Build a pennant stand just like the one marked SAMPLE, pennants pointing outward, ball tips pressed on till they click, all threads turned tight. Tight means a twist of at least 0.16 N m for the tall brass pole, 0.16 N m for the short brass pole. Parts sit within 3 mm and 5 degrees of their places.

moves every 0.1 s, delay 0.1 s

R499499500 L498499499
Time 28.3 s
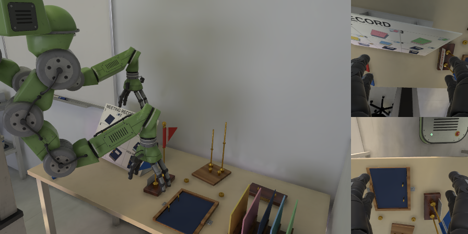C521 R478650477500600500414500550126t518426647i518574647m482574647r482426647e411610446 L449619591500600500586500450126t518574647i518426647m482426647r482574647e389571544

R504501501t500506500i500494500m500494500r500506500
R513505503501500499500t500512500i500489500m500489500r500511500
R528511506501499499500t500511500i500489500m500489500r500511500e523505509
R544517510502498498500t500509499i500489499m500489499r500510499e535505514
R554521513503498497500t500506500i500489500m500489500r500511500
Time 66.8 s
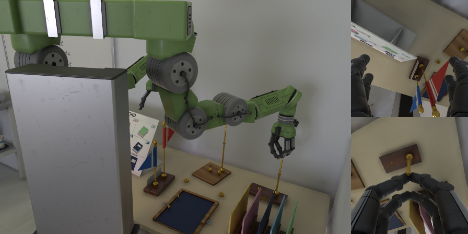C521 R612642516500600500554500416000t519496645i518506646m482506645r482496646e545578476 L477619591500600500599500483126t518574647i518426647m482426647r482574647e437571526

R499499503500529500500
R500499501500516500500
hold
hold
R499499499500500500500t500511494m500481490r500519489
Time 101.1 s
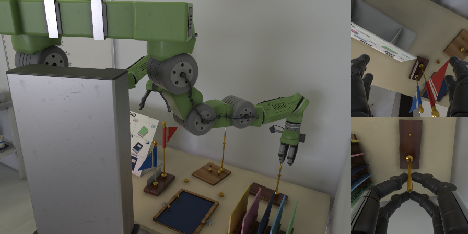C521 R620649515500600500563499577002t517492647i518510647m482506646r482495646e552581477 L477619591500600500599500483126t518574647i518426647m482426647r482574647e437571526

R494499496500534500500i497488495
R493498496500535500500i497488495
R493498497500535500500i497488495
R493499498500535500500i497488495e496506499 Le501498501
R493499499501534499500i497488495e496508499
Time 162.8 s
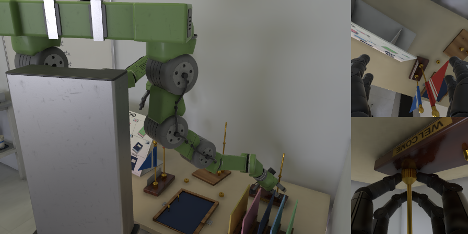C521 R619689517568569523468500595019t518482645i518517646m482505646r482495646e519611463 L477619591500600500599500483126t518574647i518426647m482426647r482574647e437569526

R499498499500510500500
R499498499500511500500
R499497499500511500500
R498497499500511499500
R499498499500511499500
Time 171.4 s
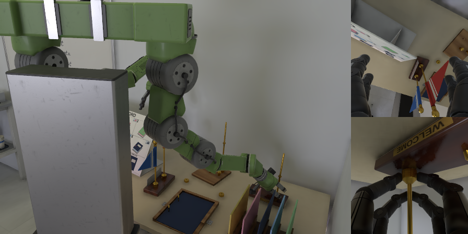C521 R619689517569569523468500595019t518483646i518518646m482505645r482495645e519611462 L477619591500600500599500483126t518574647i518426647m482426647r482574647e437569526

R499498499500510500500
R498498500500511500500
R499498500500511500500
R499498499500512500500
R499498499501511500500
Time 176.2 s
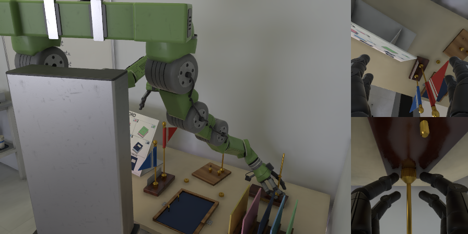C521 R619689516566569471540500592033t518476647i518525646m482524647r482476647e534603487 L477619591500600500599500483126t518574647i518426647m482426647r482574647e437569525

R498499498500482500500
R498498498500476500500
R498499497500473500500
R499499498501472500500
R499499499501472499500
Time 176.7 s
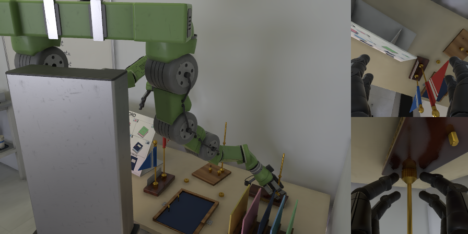C521 R619689516571570496505501600033t518476647i518525647m482524647r482476647e524610473 L477619591500600500599500483126t518574647i518426647m482426647r482574647e437569525

R499499500500473499500
R499499499500478499500
R500498499500485499500
R499499499500492499500
R499499499
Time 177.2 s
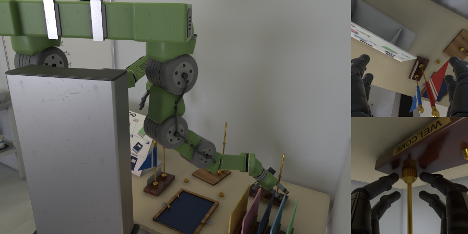C521 R619689517569569523468501595033t518476647i518525647m482524647r482476647e519611463 L477619591500600500599500483126t518574647i518426647m482426647r482574647e437569526

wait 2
Rt500503500i500497500m500497500r500503500
Rt500505500i500495500m500495500r500505500
R499499500t500505500m500495500r500505500
Rt500505500i500495500m500495500r500505500
Rt500505500i500495500m500495500r500505500
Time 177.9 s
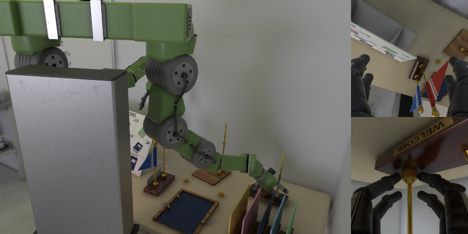C521 R619689517568569524467501594025t518480647i518521647m482521647r482479647e519611462 L477619591500600500599500483126t518574647i518426647m482426647r482574647e437569526

Rt500499500i500499500m500495500r500505500
Rt500499500m500495500r500505500
Ri500500499m500495500r500505500
Rm500495500r500505500
Rm500495500r500505500
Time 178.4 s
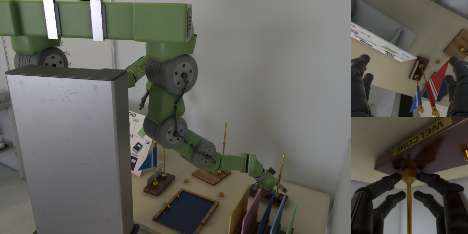C521 R619689517568569524467501594025t518479647i518520647m482514647r482486647e519611462 L477619591500600500599500483126t518574647i518426647m482426647r482574647e437569526

Rm500495500r500505500
Rm500495500r500505500
Ri500500501m500495500r500505500
Rt500511496i500487496m500487494r500513494
Rt500522491i500472488m500474484r500526484
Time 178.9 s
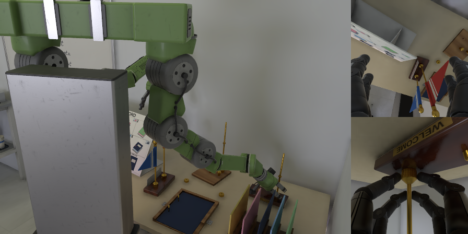C521 R619689517568569524467501594025t518479647i518520646m482507647r482493647e519611462 L477619591500600500599500483126t518574647i518426647m482426647r482574647e437569526

Rt500529486i500463479m500465475r500535475
R499498499t500527486m500467476r500533476
Rt500527486m500467476r500533476
Ri500464480
hold
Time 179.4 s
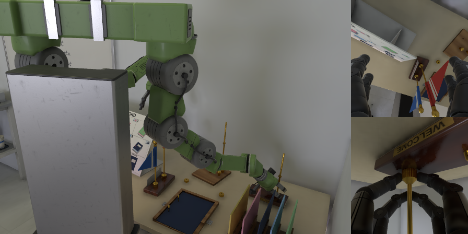C521 R619689517568569524467501594019t518483646i518518646m482505645r482495645e519611462 L477619591500600500599500483126t518574647i518426647m482426647r482574647e437569526

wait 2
R499498500500502500500
R499498500500505500500
R498498499500509500500
R499498499501512500500
R499498500501513500500
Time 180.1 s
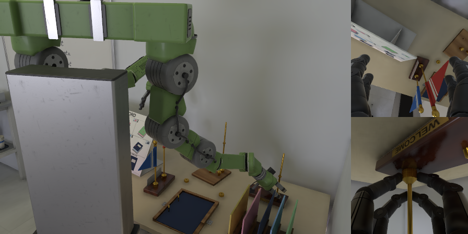C521 R619689517570569518475501597019t518483646i518518646m482505645r482495645e520611463 L477619591500600500599500483126t518574647i518426647m482426647r482574647e437569526

R499498500500513500500
R499498500500511500500
R499497500500508500500
hold
hold
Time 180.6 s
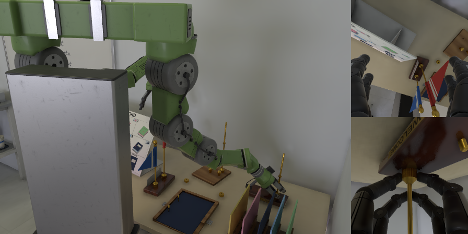C521 R619689516572569505493500600019t518483646i518518646m482505645r482495645e521611468 L477619591500600500599500483126t518574647i518426647m482426647r482574647e437569526

hold
R499497500500502500500
R499498500500505500500
R499498500500508500500
R499497500500510500500
R499497500500512499500
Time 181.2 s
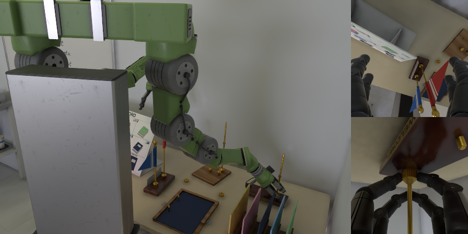C521 R619689516572569500500501600019t518483646i518518646m482505645r482495645e522611470 L477619591500600500599500483126t518574647i518426647m482426647r482574647e437569525

R499497500501512499500
R499497500501510500500
R499497499500507500500
hold
R498497500500501500500
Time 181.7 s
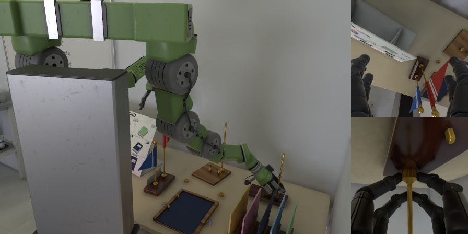C521 R619689516571569487517500599019t518483646i518518646m482505645r482495645e526609475 L477619591500600500599500483126t518574647i518426647m482426647r482574647e437569525

hold
hold
R499497499500502500500
R499497499500504500500
R499497500500507500500
R498497500501510500500
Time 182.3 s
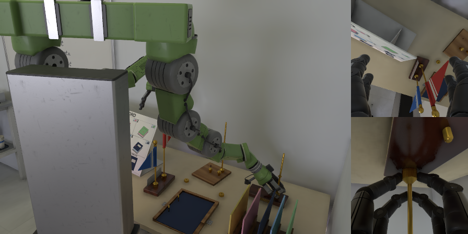C521 R619689516571569485520501598019t518483646i518518646m482505645r482495645e527608477 L477619591500600500599500483126t518574647i518426647m482426647r482574647e437569525

R499497500501511500500
R499497499500511500500
R498497499500509500500
R498497499500506500500
hold
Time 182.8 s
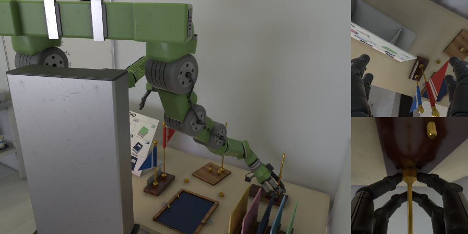C521 R619689516567569473537500593019t518483646i518518646m482505645r482495645e532604484 L477619591500600500599500483126t518574647i518426647m482426647r482574647e437569525

hold
R498497499501501500500t500520491i500471486m500474484r500526484
Rt500507498i500489497m500490496r500510496
Rt500499500i500501500m500501500r500499500
Rt500499500
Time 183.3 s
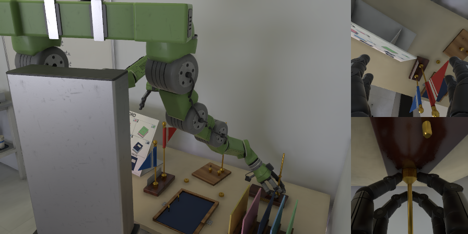C521 R619689516566569471540500592020t518483646i518518646m482505646r482495646e533603486 L477619591500600500599500483126t518574647i518426647m482426647r482574647e437569525

R499498499t500499499i500501499m500501499r500499499
Rt500499499i500502499m500501499r500499499
Rt500495500i500506500m500507500r500493500
Rt500491500i500508501m500516501r500484501
Rt500493500i500506501
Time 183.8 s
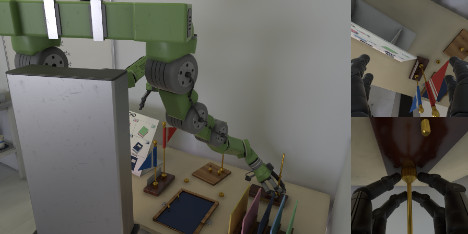C521 R619689516566569471540500592027t518479646i518522646m482509645r482491645e533603486 L477619591500600500599500483126t518574647i518426647m482426647r482574647e437569525

Rt500498500i500502500m500511500r500489500
Rt500503500i500498500m500505500r500495500
hold
hold
hold
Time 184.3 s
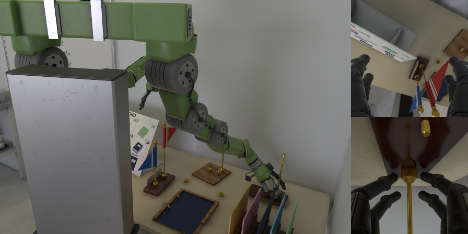C521 R619689516566569471540500592034t518475646i518525647m482524646r482476646e533603486 L477619591500600500599500483126t518574647i518426647m482426647r482574647e437569525

R498499499500499500500
R498499499500495500500
R499498499500490500500
R498499498500482500500
R498499498500477500500
R498499497500474500500
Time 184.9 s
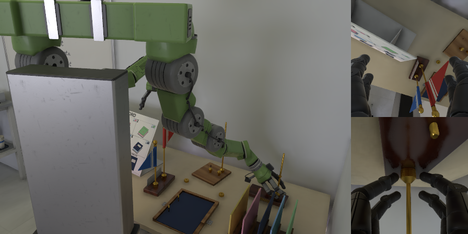C521 R619689516569570481526500596033t518475646i518525647m482524646r482476646e529607480 L477619591500600500599500483126t518574647i518426647m482426647r482574647e437569525

R499498499500473499500m500501500
R499499499500473499500
R499500499500474500500
R499499499500478499500
R499498499501484499500
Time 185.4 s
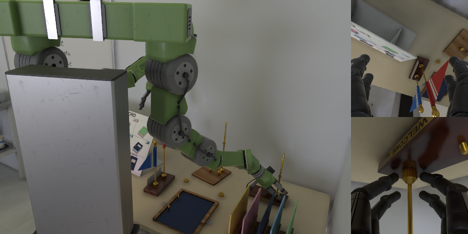C521 R619689517570570514480501598033t518475646i518525647m482525646r482476646e520611465 L477619591500600500599500483126t518574647i518426647m482426647r482574647e437569526

hold
R499499499500497500500
hold
hold
R500498500t500502500i500497500m500498500r500502500
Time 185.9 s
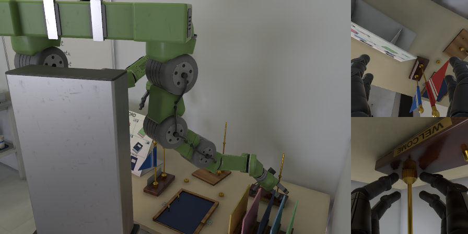C521 R619689517568569524466500594033t518475646i518525647m482525646r482476646e520610462 L477619591500600500599500483126t518574647i518426647m482426647r482574647e437569526

Rt500504500i500495500m500496500r500504500
Rm500496500r500504500
Rt500504500i500495500m500496500r500504500
Rt500504500i500495500m500496500r500504500
Rt500504500i500498500m500496500r500504500
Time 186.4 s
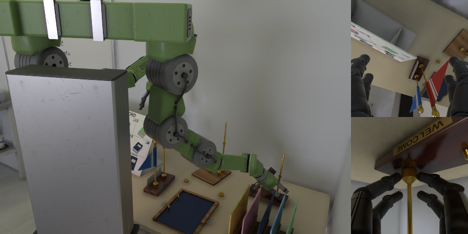C521 R619689517568569524466500594024t518480646i518520647m482520646r482480646e520610463 L477619591500600500599500483126t518574647i518426647m482426647r482574647e437569526

Rt500499500i500500499m500496500r500504500
Rm500496500r500504500
Rm500496500r500504500
Rm500496500r500504500
Ri500501500m500496500r500504500
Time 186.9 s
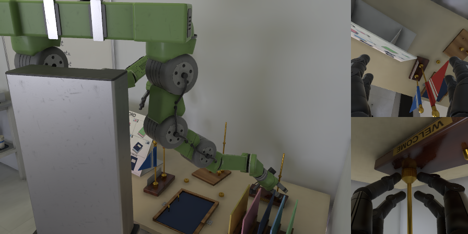C521 R619689517568569524466500594025t518479646i518520646m482515646r482486646e520610463 L477619591500600500599500483126t518574647i518426647m482426647r482574647e437569526

Rm500496500r500504500
Rm500496500r500504500
Rm500495500r500505500
Rm500495500r500505500
Rm500495500r500505500
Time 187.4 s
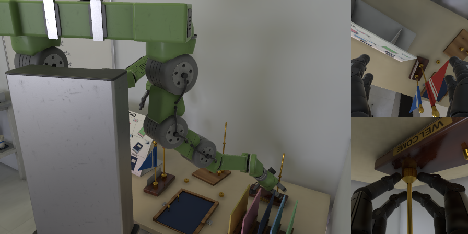C521 R619689517568569524466500594026t518479646i518521646m482509646r482492646e520610463 L477619591500600500599500483126t518574647i518426647m482426647r482574647e437569526

Rt500505499i500494499m500494498r500506498
Rt500515495i500479492m500480489r500520489
Rt500501500i500496500m500497499r500502499
Rt500507497i500489496m500487494r500513494
Rt500517493i500475489m500474485r500526485
Rt500526487i500464480m500464474r500537474
hold
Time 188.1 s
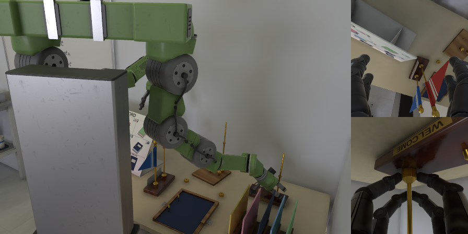C521 R619689517568569524466500594020t518482646i518518646m482505646r482495646e520610463 L477619591500600500599500483126t518574647i518426647m482426647r482574647e437569526

Rm500464475
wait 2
R499498499500502500500
R499498499500505500500
R499499499500507500500
R499499500500509499500
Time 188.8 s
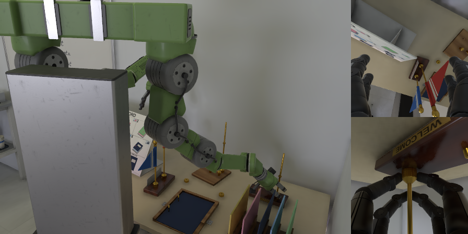C521 R619689517569570521470500596019t518483645i518518646m482505646r482496646e520611463 L477619591500600500599500483126t518574647i518426647m482426647r482574647e437569526

R499498499500511499500
R499498499500511500500
R499498499500509500500
R499498500500506500500
hold
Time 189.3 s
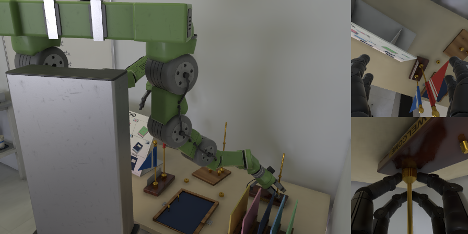C521 R619689517572569509487500599019t518483645i518517645m482505646r482496646e521611466 L477619591500600500599500483126t518574647i518426647m482426647r482574647e437569526

hold
hold
R499498499500503500500
R499498499500506500500
R499498499500509500500
R499498499500510499500
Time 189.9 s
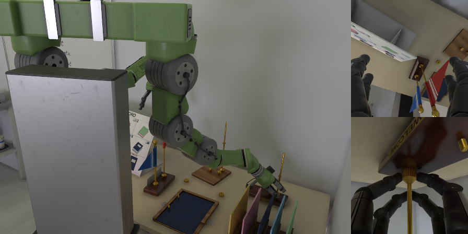C521 R619689517572569505492501600019t518483645i518517645m482505646r482496646e522611468 L477619591500600500599500483126t518574647i518426647m482426647r482574647e437569526

R499498500500509499500
R499498500500507500500
R499498499501504500500
hold
hold
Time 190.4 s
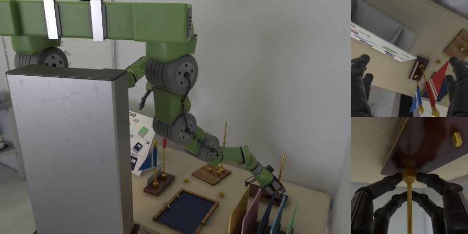C521 R619689516572569496506500600019t518483645i518517645m482505646r482496646e524610472 L477619591500600500599500483126t518574647i518426647m482426647r482574647e437569525

R499498499500503500500
R499498500500505500500
R499498500500508500500
R499498500500511500500
R499497500500510500500
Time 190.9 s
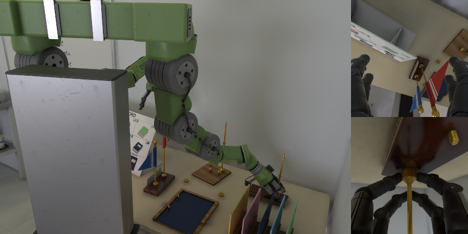C521 R619689516572569491512500599019t518483645i518517645m482505646r482496646e525610474 L477619591500600500599500483126t518574647i518426647m482426647r482574647e437569525

R499497500500507500500
R499498499500504500500
hold
hold
R499498499501502500500
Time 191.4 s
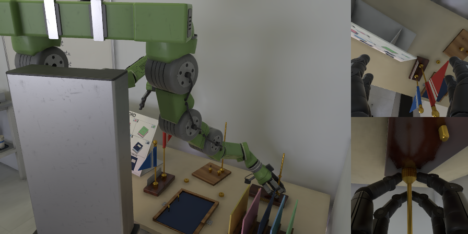C521 R619689516570569483523501597019t518483645i518517645m482505646r482496646e528608478 L477619591500600500599500483126t518574647i518426647m482426647r482574647e437569525

R499498499501505500500
R499498500500509500500
R499498500500511500500
R499498500500510500500
R499497500500507500500
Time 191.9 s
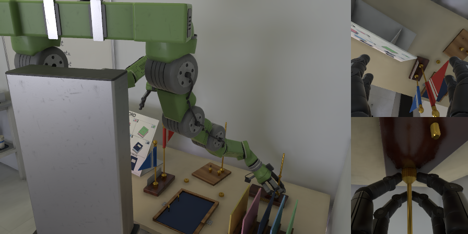C521 R619689516568569476533500594019t518483645i518517645m482505646r482496646e531605483 L477619591500600500599500483126t518574647i518426647m482426647r482574647e437569525

R499497500500504500500
hold
hold
Rt500519492i500473488m500472483r500528483
Rt500507498i500490497m500490496r500510496
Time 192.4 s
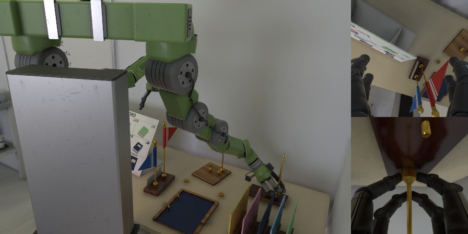C521 R619689516566569471540501592019t518482646i518517645m482505646r482496646e534603487 L477619591500600500599500483126t518574647i518426647m482426647r482574647e437569525

Rt500499500i500501500m500501500r500499500
R499498499t500499500
Rt500499499i500502500m500501499r500499499
Rt500499499i500502500m500501499r500498499
Rt500495500i500506501m500506500r500494500
Rt500491500i500508500m500514500r500486500
Rt500493501i500506501m500515501r500484501
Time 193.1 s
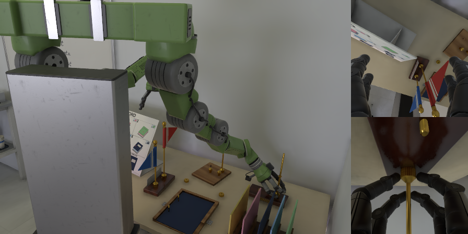C521 R619689516566569471540500592027t518478646i518520646m482509646r482492646e534603487 L477619591500600500599500483126t518574647i518426647m482426647r482574647e437569525

Rt500498500i500502500
Rt500502500i500499500m500506500
Rt500504500r500497500
Ri500499500
hold
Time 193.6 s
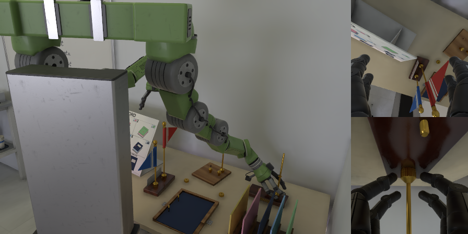C521 R619689516566569471540500592036t518473646i518525646m482524646r482476647e534603487 L477619591500600500599500483126t518574647i518426647m482426647r482574647e437569525

R498498499500499500500
R498498499500495500500
R498499499500490500500
R499499498500483500500
R499498498501477500500
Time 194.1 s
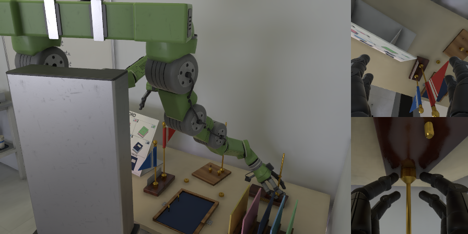C521 R619689516568569476533501594034t518475646i518525646m482524646r482475647e531605483 L477619591500600500599500483126t518574647i518426647m482426647r482574647e437569525

R499499497501473500500
R498499499500472499500
R499499499500473499500
R499499500500474499500
R500499499500479499500
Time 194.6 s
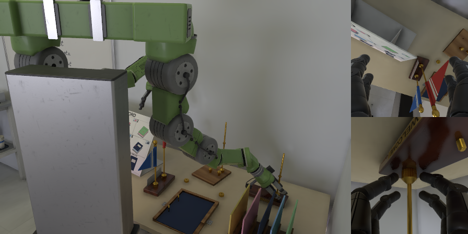C521 R619689517571570508489501599034t518475646i518525646m482524646r482475647e521611467 L477619591500600500599500483126t518574647i518426647m482426647r482574647e437569526

R499499499500485500500
R499498499500492500500
R499498499
hold
hold
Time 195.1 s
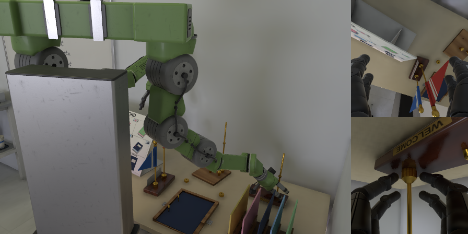C521 R619689517568569524467501594034t518475646i518525646m482524646r482475647e520610463 L477619591500600500599500483126t518574647i518426647m482426647r482574647e437569526

Rt500502500i500498500m500498500r500503500
Rt500504500i500496500m500496500r500505500
Rt500504500m500496500r500505500
Rt500504500i500496500m500496500r500505500
Rt500504500i500496500m500496500r500505500
Rt500504500i500496500m500496500r500505500
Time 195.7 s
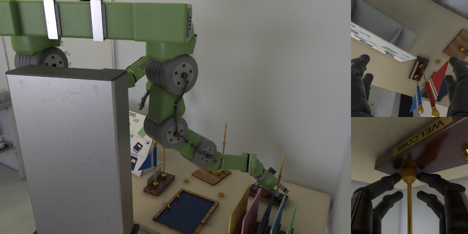C521 R619689517568569523467501594025t518480646i518521646m482520646r482481647e520610463 L477619591500600500599500483126t518574647i518426647m482426647r482574647e437569526

Rt500499500i500501500m500496500r500506500
Rt500499500m500496500r500506500
Rm500496500r500506500
Rm500496500r500506500
Rm500496500r500506500
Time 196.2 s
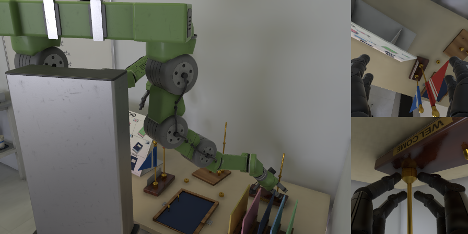C521 R619689517568569523467501594026t518480647i518521646m482514646r482489647e520610463 L477619591500600500599500483126t518574647i518426647m482426647r482574647e437569526

Rm500496500r500506500
Rm500495500
Rm500495500
Rm500495500
Rt500501500m500497500r500502499
Rt500511496i500485495m500486493r500516492
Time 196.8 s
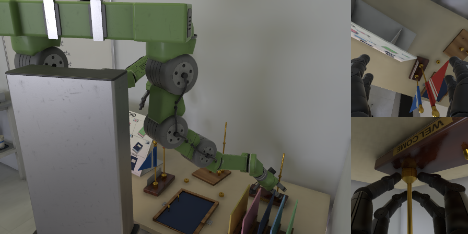C521 R619689517568569523467501594026t518480647i518521646m482508647r482494647e520610463 L477619591500600500599500483126t518574647i518426647m482426647r482574647e437569526

Rt500503500i500498500m500496499r500502499
Rt500503499i500497499m500494498r500506498
Rt500513495i500483493m500481490r500520489
Rt500523489i500469485m500468479r500533478
Rt500526487i500464481m500463474r500537473
Rt500526487
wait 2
R498498499501504500500
R498498499501508500500
R499498500500511500500
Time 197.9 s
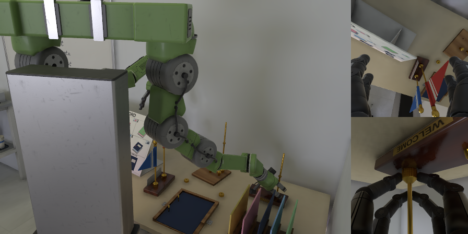C521 R619689517568569522469500595019t518483646i518518645m482506646r482497646e520610463 L477619591500600500599500483126t518574647i518426647m482426647r482574647e437569526

R499498500500510500500
R499498500500507499500
hold
hold
hold
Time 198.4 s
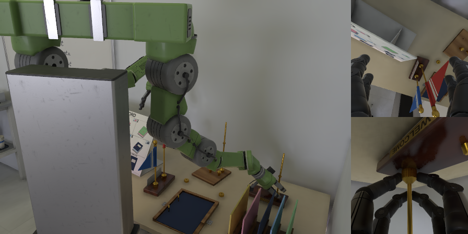C521 R619689517571569513482501598019t518483646i518518645m482506646r482497646e520611465 L477619591500600500599500483126t518574647i518426647m482426647r482574647e437569526

R499498499500504500500
R499498499500509500500
R499498500500511500500
R499498500500511500500
hold
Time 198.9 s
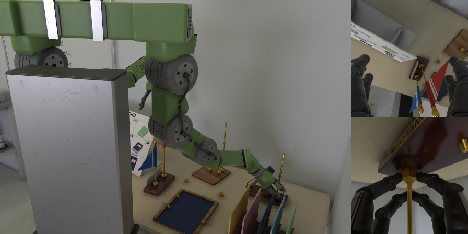C521 R619689517572569506491501600019t518483646i518517645m482506646r482497646e521611468 L477619591500600500599500483126t518574647i518426647m482426647r482574647e437569526

hold
R498497499501501500500
hold
hold
hold
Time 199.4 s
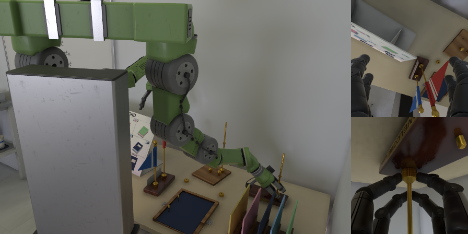C521 R619689517572569502497500600019t518483646i518517645m482506646r482497646e522611469 L477619591500600500599500483126t518574647i518426647m482426647r482574647e437569525

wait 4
Rt500514495i500482493m500480490r500520489
Rt499500500i500499500m500499500r500501500
Rt500499500i500501500m500501500r500499500
Rt500499499i500501500m500501499r500499499
Rt501499499i500502500m500501499r500499499
Rt500498500i500502500m500502500r500498500
Rt500491500i500509500m500512500r500488500
